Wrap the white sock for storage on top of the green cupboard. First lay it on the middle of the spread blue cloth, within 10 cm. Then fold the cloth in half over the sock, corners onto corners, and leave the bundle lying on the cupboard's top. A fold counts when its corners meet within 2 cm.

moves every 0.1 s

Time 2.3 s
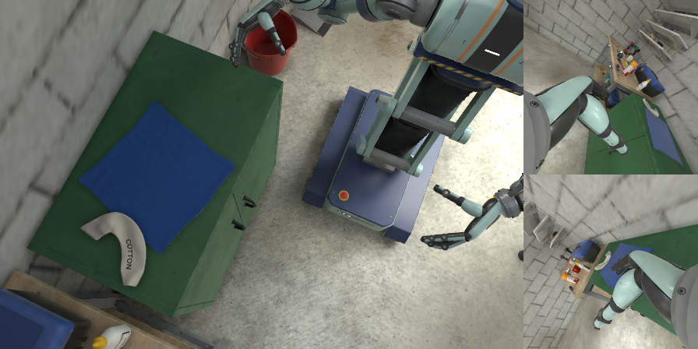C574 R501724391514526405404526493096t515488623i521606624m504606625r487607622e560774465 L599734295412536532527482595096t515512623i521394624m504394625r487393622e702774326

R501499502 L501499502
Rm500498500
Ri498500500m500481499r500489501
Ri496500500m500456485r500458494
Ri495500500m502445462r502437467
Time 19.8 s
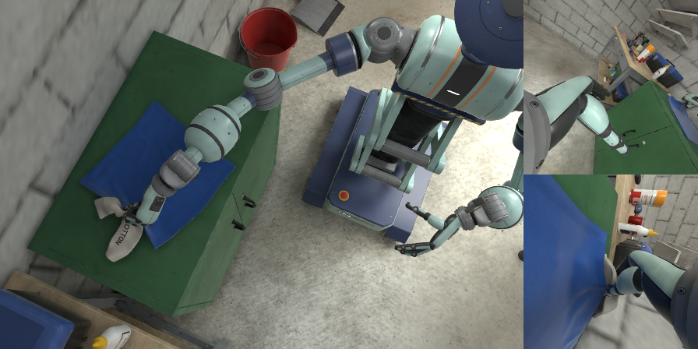C574 R414771308416553508494505400000t514544625i515565626m506545563r490543556e506761390 L599784295412536532527482595096t515512623i521394624m504394625r487393622e702823326

R514467519497496491500
R514471519497496490500
R512477515497497492500
R508484510497498495500
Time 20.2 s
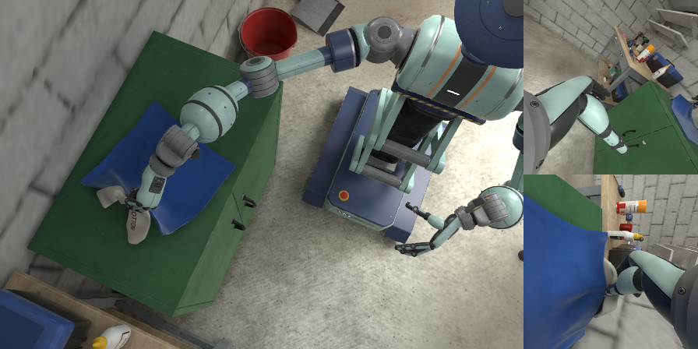C574 R419760314422563501499500400000t514544625i515565626m506545563r490543556e503757398 L599784295412536532527482595096t515512623i521394624m504394625r487393622e702823326

R504494506499499497500
R502498503
hold
hold
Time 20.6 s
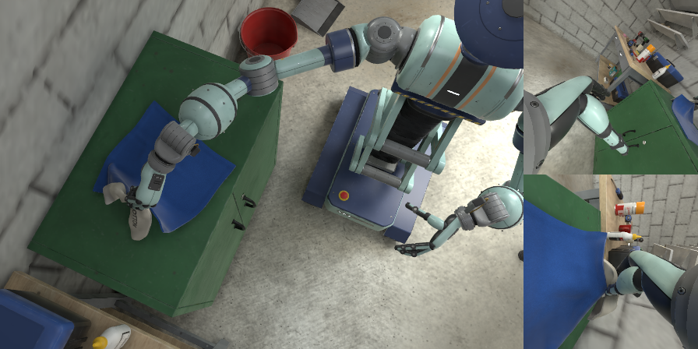C574 R419760314424565500500500400000t514544625i515565626m506545563r490543556e503756398 L599784295412536532527482595096t515512623i521394624m504394625r487393622e702823326

hold
hold
R502499503
hold
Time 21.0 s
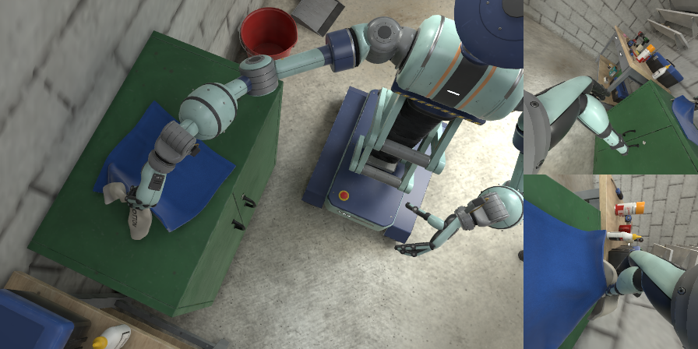C574 R419760314424564500500500400000t513544625i515565626m506545563r490543556e503757398 L599784295412536532527482595096t515512623i521394624m504394625r487393622e702823326

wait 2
R502500502
hold
R501501502
R498507498499501502500
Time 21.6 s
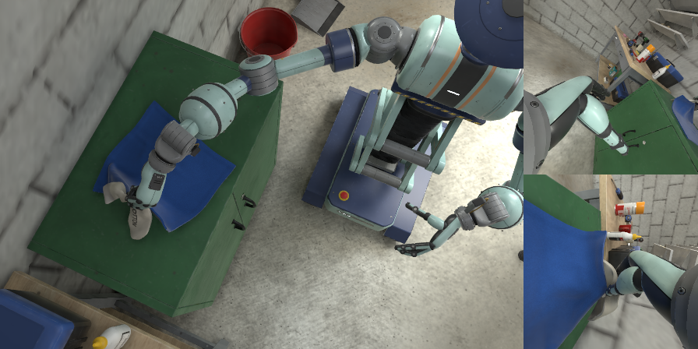C574 R419760315424564500500500400000t512544625i515565626m506546563r490543556e502757399 L599784295412536532527482595096t515512623i521394624m504394625r487393622e702823326

R495514492499501504500i502485496
R491523487500502506500
R489527485500502507500
R491528487500501506500
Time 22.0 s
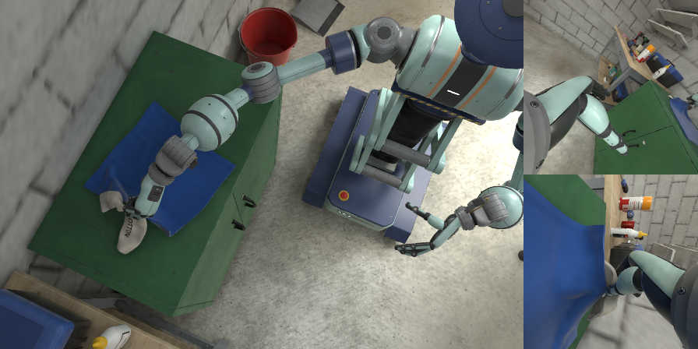C574 R415769309419559502497500400000t513544625i515564626m506546563r490543556e504760393 L599784295412536532527482595096t515512623i521394624m504394625r487393622e702823326

R493526491500501505500
R495525494
R498522496
R500520498
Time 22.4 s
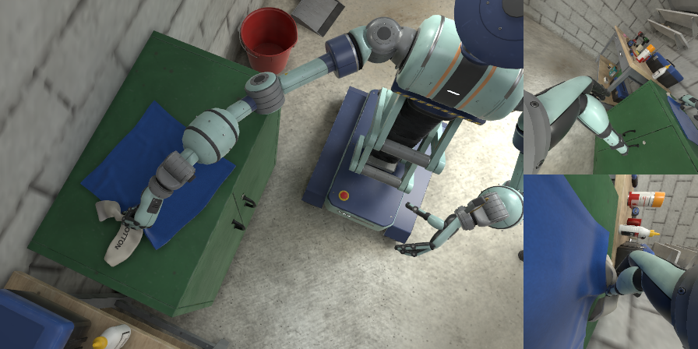C574 R411779305417555503496500400000t513544625i515564626m506546563r490543556e507762387 L599784295412536532527482595096t515512623i521394624m504394625r487393622e702823326

R501516500
R503509502
hold
hold
hold
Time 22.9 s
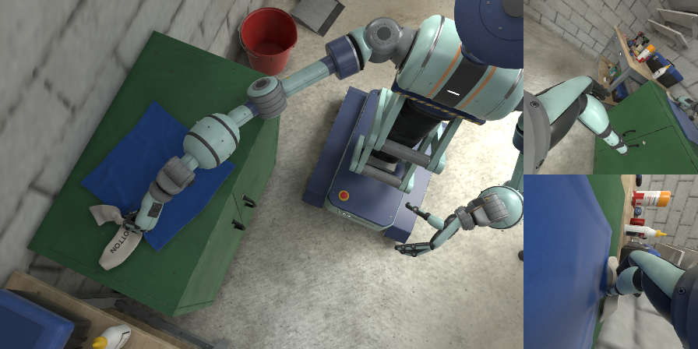C574 R410784304417555503496500400000t513544625i515564626m506546563r490543556e508763385 L599784295412536532527482595096t515512623i521394624m504394625r487393622e702823326

Rt503509497i501488497m500500502r500499502
Rt503497499i501493498m500498507r500499505
Rt502488500i500496499m500499507r500498509
Rt502490499m500499504r500498508
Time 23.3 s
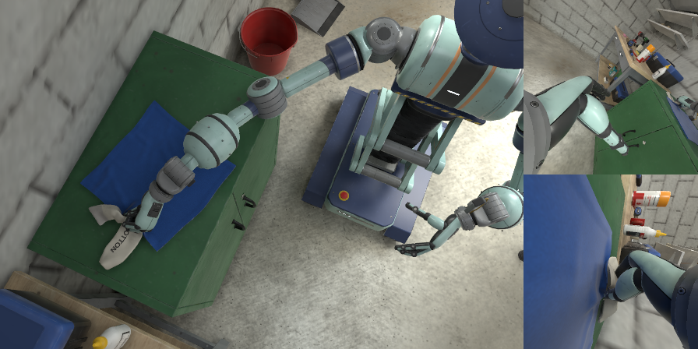C574 R410784304417555503496500400002t514536625i516562625m506544569r490541562e508763385 L599784295412536532527482595096t515512623i521394624m504394625r487393622e702823326

Rt502492498m500500502r500499505
Rm500500502
Rr500500501
Rm500500504
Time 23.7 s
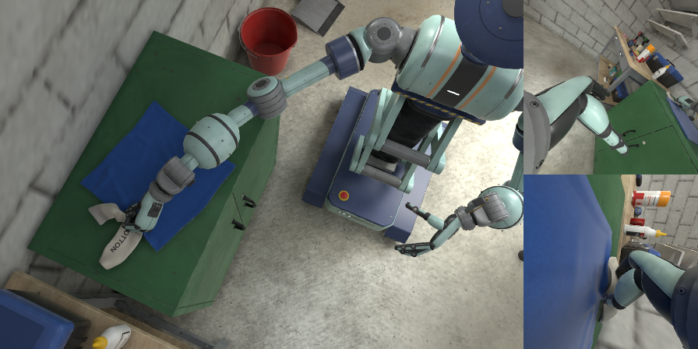C574 R410784304417555503496500400008t516530624i515561625m506544571r490540566e508763385 L599784295412536532527482595096t515512623i521394624m504394625r487393622e702823326

Rt500506499i501495498m500500502r500500499
Rt500511498i501491497m500500499r500500497
Rt501512498i502490497m500500497
Rm500500497r500500497
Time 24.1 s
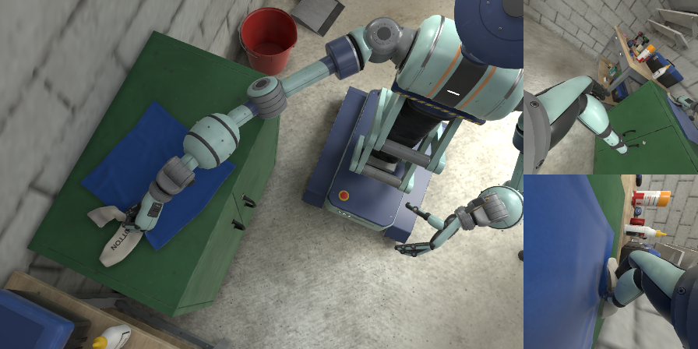C574 R410784304417555503496500400000t515535623i516557624m507544570r490540563e508763385 L599784295412536532527482595096t515512623i521394624m504394625r487393622e702823326

Rt501507498m500500497r500500497
Rt501508498i501492498m500500497
Rt500507498i500493498m500500497r500500497
Rt500506498i500494498m500500497
Rt500504499i500496499m500500497r500501497
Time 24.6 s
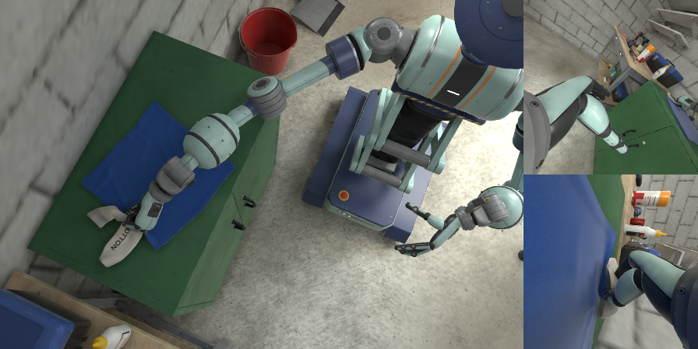C574 R410784304417555503496500400000t515536623i516557625m507544566r490540559e508763385 L599784295412536532527482595096t515512623i521394624m504394625r487393622e702823326

Rt500503500i500498500m500501498
Rt500501500i500499500m500500501r500501500
Rm500500503r500500502
Rm500499504r500500503
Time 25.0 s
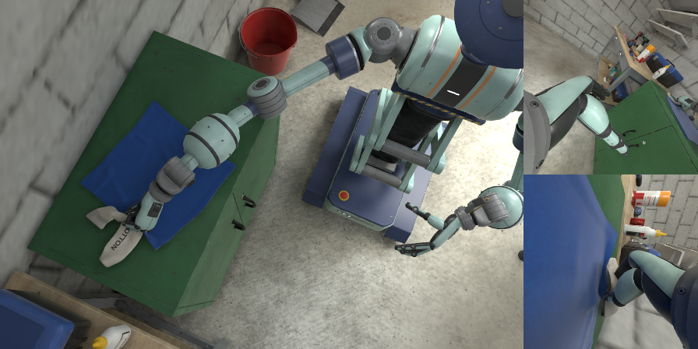C574 R410784304417555503496500400001t515535624i516558625m507544567r490541559e508763385 L599784295412536532527482595096t515512623i521394624m504394625r487393622e702823326

Rm500500503r500500503
Ri500499500m500500503r500500503
Rt500501500
Rm500500502r500499502
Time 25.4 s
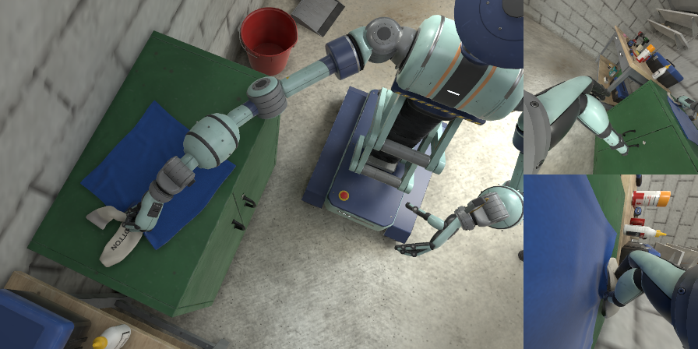C574 R410784304417555503496500400001t515535624i516558625m507544570r490541562e508763385 L599784295412536532527482595096t515512623i521394624m504394625r487393622e702823326

Ri500499500m499500502r500499502
hold
hold
Rm500500501
hold
Rr500500501
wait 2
R505496504
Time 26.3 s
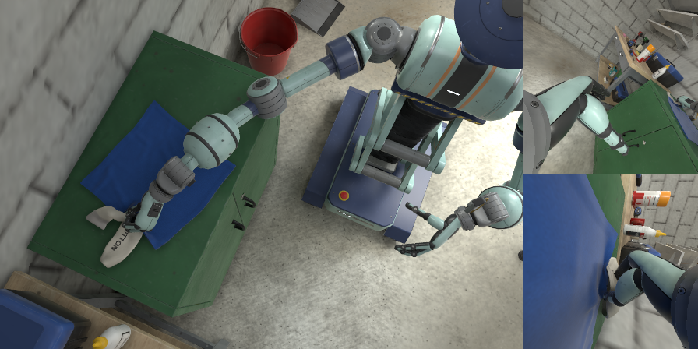C574 R410784304417555503496500400002t515534624i516558626m506544572r490540565e508763385 L599784295412536532527482595096t515512623i521394624m504394625r487393622e702823326

R504492504t501503499i501497499
R504493504t501507498i501493498m500500499r500500499
Rt502511497i502489496m500500497r500500497
Rt501511497
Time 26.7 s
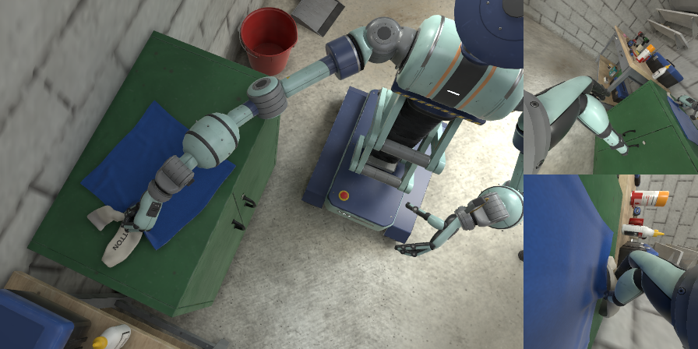C574 R410782304417555503496500400000t515537624i516555625m506544571r490540564e508762384 L599784295412536532527482595096t515512623i521394624m504394625r487393622e702823326

R505498505m500500497r500500497
R507491506i501490497m500500497r500500497
R507483507m500500497
R507479507m500500497r500501497
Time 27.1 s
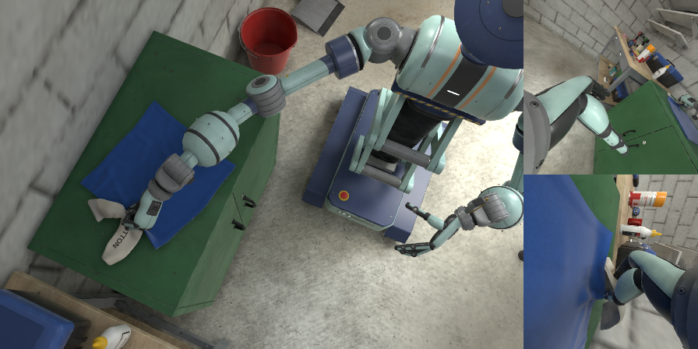C574 R410779304417555503496500400000t515537624i516554625m506544567r490540560e507762386 L599784295412536532527482595096t515512623i521394624m504394625r487393622e702823326

R507480507t501511497i502491497m500500497r500501497
R506488506m500500497
Rr500501498
Ri501490496m500501498
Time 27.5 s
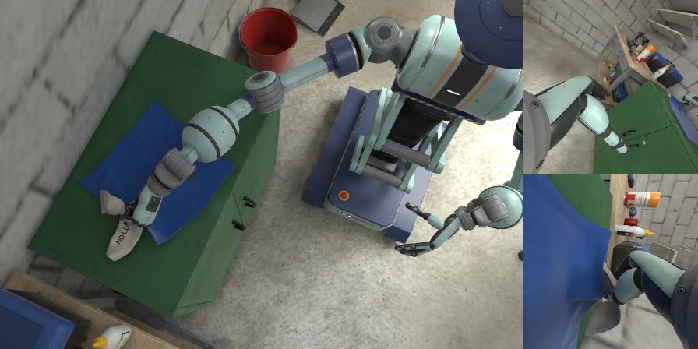C574 R411774305417555503496500400000t516537624i517554625m506544564r490541557e507760388 L599784295412536532527482595096t515512623i521394624m504394625r487393622e702823326

Rt501511496r500501499
Rr500501499
R503499503
hold
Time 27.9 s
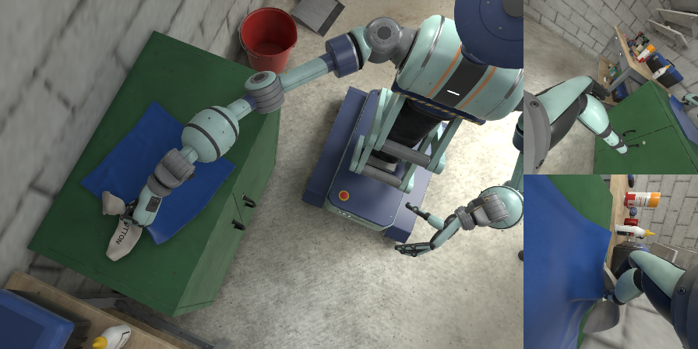C574 R411774305417555503496500400000t515537624i516554625m506545563r490543556e507760388 L599784295412536532527482595096t515512623i521394624m504394625r487393622e702823326

hold
hold
hold
R503502503495502498500
R502505502490503495500
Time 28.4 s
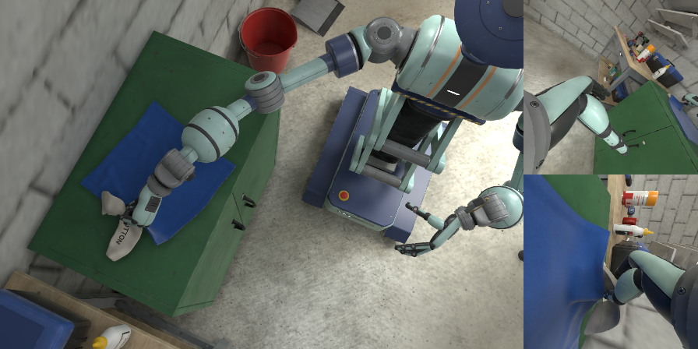C574 R411774305418557502495496400000t515537624i516554625m506545563r490543555e507761388 L599784295412536532527482595096t515512623i521394624m504394625r487393622e702823326

R502508502486504492500
R502509502484505491500e504502491
R502509502483506491500
R501509503483505491500
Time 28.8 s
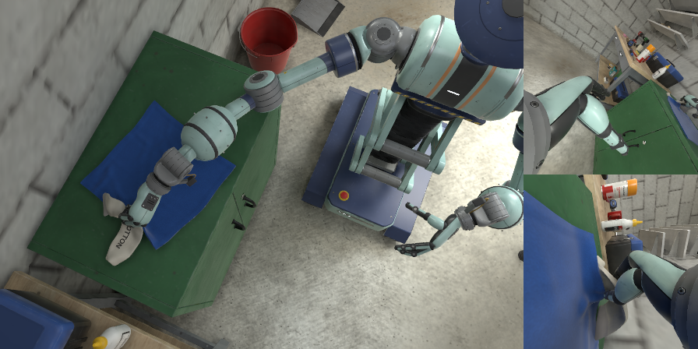C574 R411779304425566494485474405000t514537624i516554625m506545563r490543555e506763390 L599784295412536532527482595096t515512623i521394624m504394625r487393622e702823326

R502509502483505491500
R502510502483505491500
R502508502486504492500
R502507503489504493500
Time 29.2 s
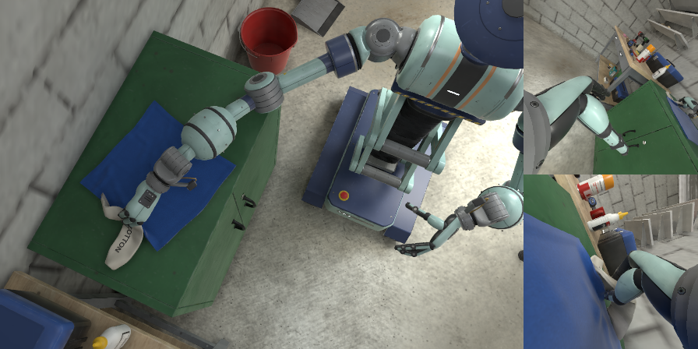C574 R410783303433572483475456414000t514537624i516554625m506545563r490543555e506768391 L599784295412536532527482595096t515512623i521394624m504394625r487393622e702823326

R504503503493502496500t502509498i501493498m500500502r500499502
R506500504497501499500t501503499i500500499m500499505r500499505
R505498505t501496500i499506500m500497508r500496508
R505498505t501498500i499503500m500499508r500497507
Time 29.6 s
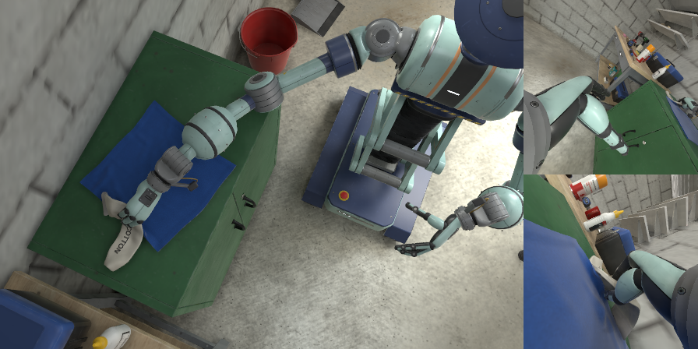C574 R410783304434572481472453416000t515537624i516557625m506543569r490540562e506769392 L599784295412536532527482595096t515512623i521394624m504394625r487393622e702823326

R505498505t501494501i499506501m500500506r500499506
hold
R504499504t500494500i499506500m500500502
R505498504t500499500i500501500
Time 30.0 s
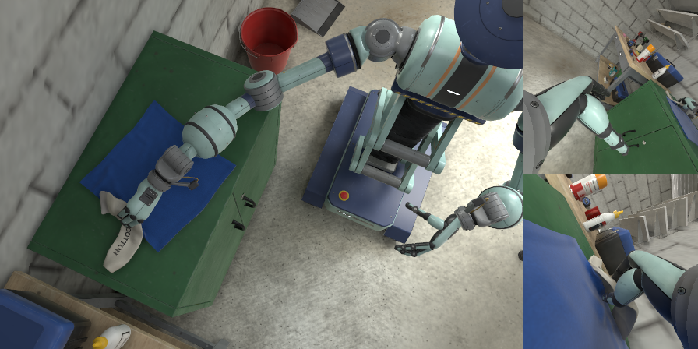C574 R411783304434572481473453416007t515531624i515563625m506543574r490540566e506770393 L599784295412536532527482595096t515512623i521394624m504394625r487393622e702823326

R505498504t500497500i500503500
R505498504t500494500i500506500
R504499504
hold
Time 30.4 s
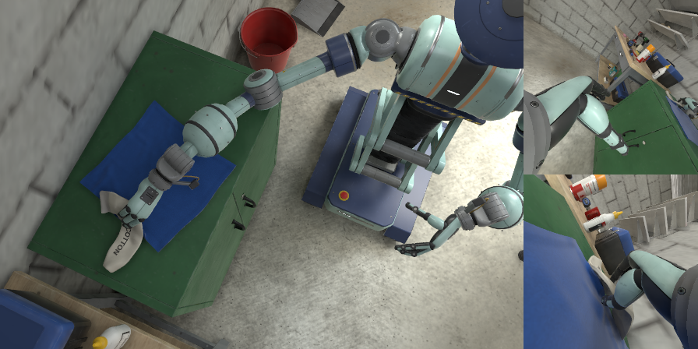C574 R411782305434572481473453416015t515526624i515568625m506543574r490540566e506770395 L599784295412536532527482595096t515512623i521394624m504394625r487393622e702823326

Rt500498500
hold
Rt500502500i500498500
R504499503t500504499i500497499
R505498503t501508499i501493499m500500498r500501498
R505497504t500502500i500498500m500501500r500501500
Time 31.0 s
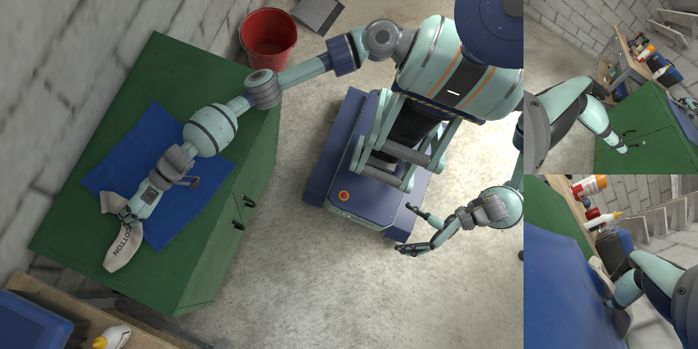C574 R412782305434572481473453416011t515529624i516566625m506543574r490540566e505771395 L599784295412536532527482595096t515512623i521394624m504394625r487393622e702823326

R504497504t500502501i500498501m500500501
R504497504t500502501i500498501r500499501
R504497503i500496500
R504497504t500505500i500494500
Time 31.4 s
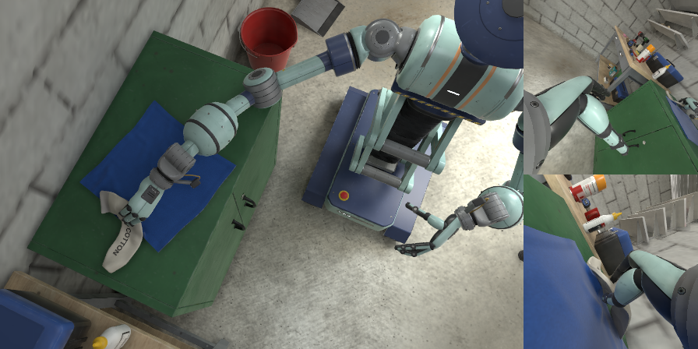C574 R412781305434572481473453416006t515532625i516562626m506543575r490540566e505771396 L599784295412536532527482595096t515512623i521394624m504394625r487393622e702823326

R505497504t500503499i500497499
Rt500507498i501493498m500500498r500501499
R504498503t501511497i502490497m500500497r500500497
Rt501511497i502490497m500500497
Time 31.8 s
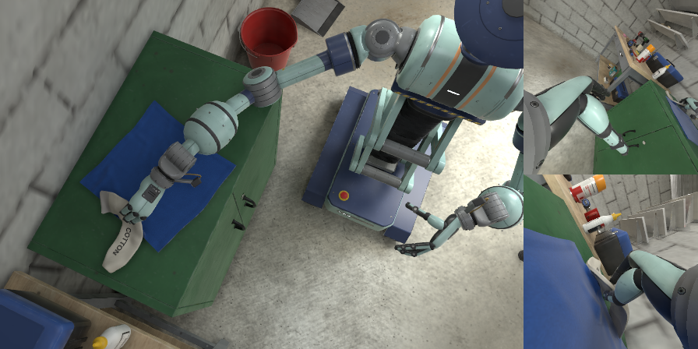C574 R413780306434572481473453416000t516538623i517555624m507543573r490540565e505771397 L599784295412536532527482595096t515512623i521394624m504394625r487393622e702823326

R503497503i501493498m500500497r500500497
R504490504m500500497r500500497
R505482506i501492497m500500497
R506478507i501491497m500500497r500500497
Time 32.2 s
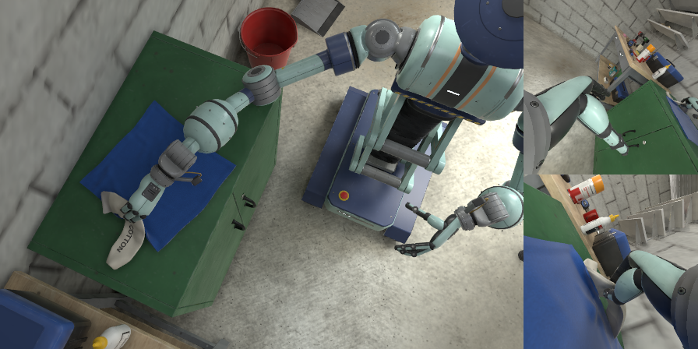C574 R414777306434572481473453416000t517540623i517556625m507543569r490540561e504770398 L599784295412536532527482595096t515512623i521394624m504394625r487393622e702823326

R506479507m500500497
R504487504m500500497r500501497
R502496503t499507498m500500497
Rm500500497r500501498
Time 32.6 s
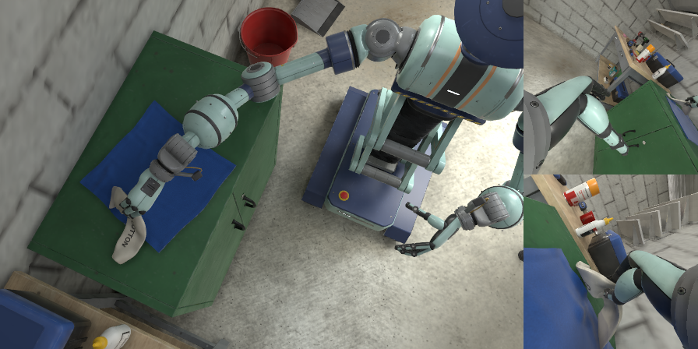C574 R415771307434572481473453416000t517540623i516555625m507544566r490541558e504769399 L599784295412536532527482595096t515512623i521394624m504394625r487393622e702823326

Rm500501498r500501498
Rt499507498m500501498
Rr500501499
Rr500501499
Rt499508497i502490496
Rr500501500
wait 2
R502499502
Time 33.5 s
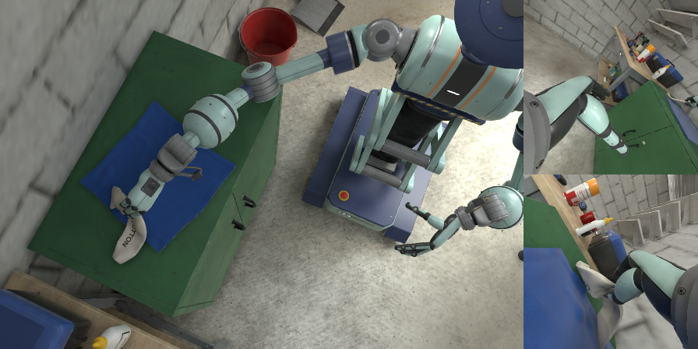C574 R415771308434572481473453416000t517540623i517555625m507545563r490543556e504769400 L599784295412536532527482595096t515512623i521394624m504394625r487393622e702823326

hold
hold
hold
hold
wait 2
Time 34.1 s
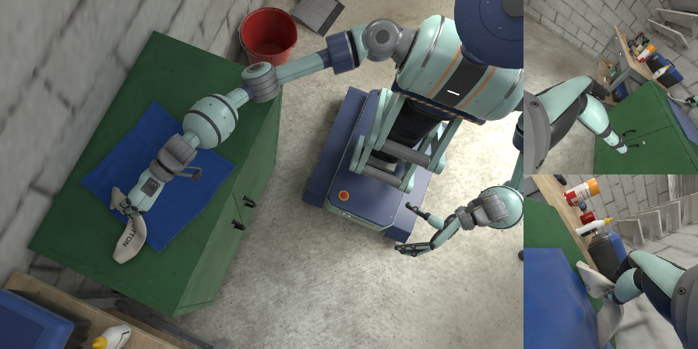C574 R415771307434572481473453416000t517539623i517555625m507545563r490543556e504769400 L599784295412536532527482595096t515512623i521394624m504394625r487393622e702823326

hold
hold
R503490505500498500500
R504479509501495500500
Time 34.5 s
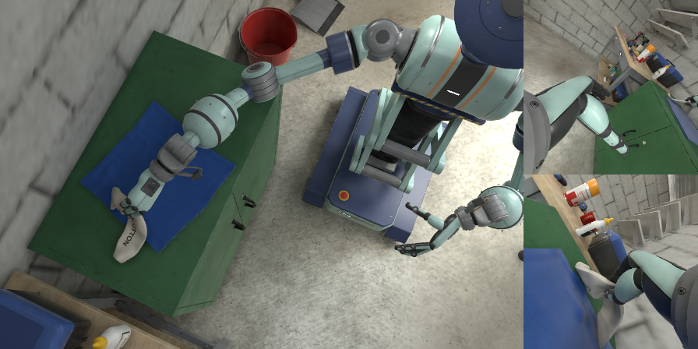C574 R415770308434572480474453416000t516540623i517555625m507545563r490543556e503768400 L599784295412536532527482595096t515512623i521394624m504394625r487393622e702823326

R506469514501492501500
R508466518501489501500
R510473523502486501500
R512483527502483501500
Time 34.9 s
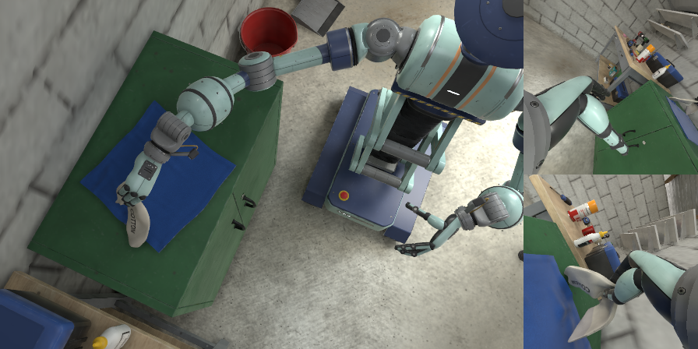C574 R418757314436572472488455412000t517539623i517555625m507545563r490543556e501763407 L599784295412536532527482595096t515512623i521394624m504394625r487393622e702823326

R513495530502481500500
R514502532503481500500
R514507531503481501500
R514508531502481501500
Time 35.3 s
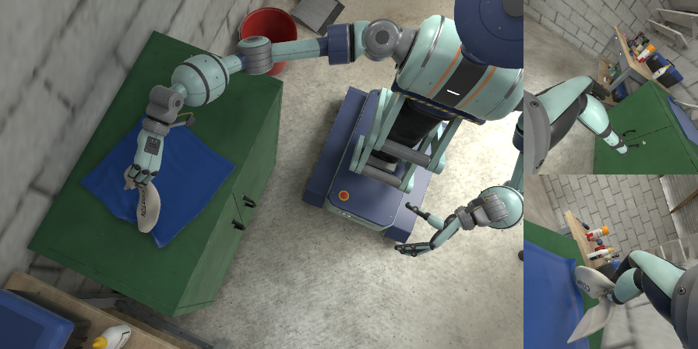C574 R423756324443572460511458410000t518540623i517555625m507545563r490543556e500763419 L599784295412536532527482595096t515512623i521394624m504394625r487393622e702823326

R514509531502481500500
R514509531503481500500
R513508527502484500500
R511507522502488500500
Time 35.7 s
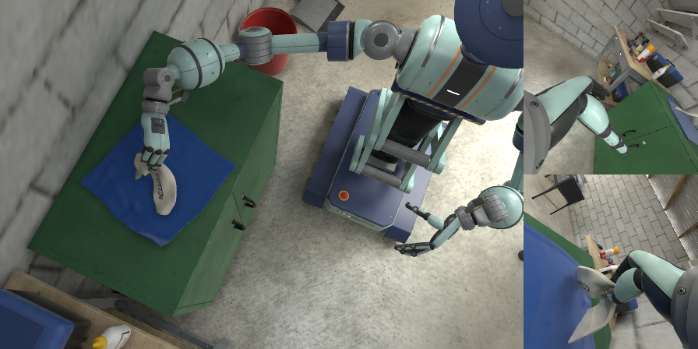C574 R430759336456572447538461416000t519540623i516555625m507545563r490543556e500764426 L599784295412536532527482595096t515512623i521394624m504394625r487393622e702823326

R507505514501493500500
R503503507501497499500
hold
hold
